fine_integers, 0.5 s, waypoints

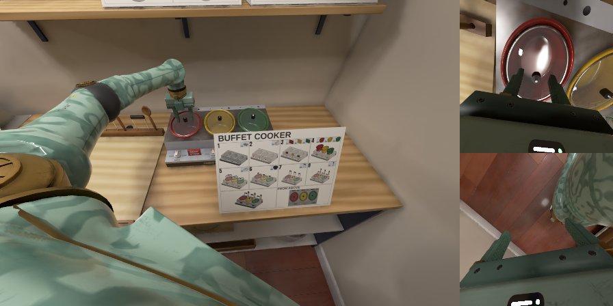R 84 -324 558, -26 0 -97, -1 100 0, 110. L 523 517 986, 0 0 -100, 59 -81 0, 50. Base. Head 30 50. Camera 105 39 1461, 56 32 -77, 50 -87 0
8353,-32355,55753,142,-28832,4,11000,52315,51689,98621,29857,9727,1,5017,0,0,0,5245,8731

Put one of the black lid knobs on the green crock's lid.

8372,-32369,55810,147,-28818,-4,11000,52194,51822,100790,29874,9607,-8,5196,0,4,2,5239,8730
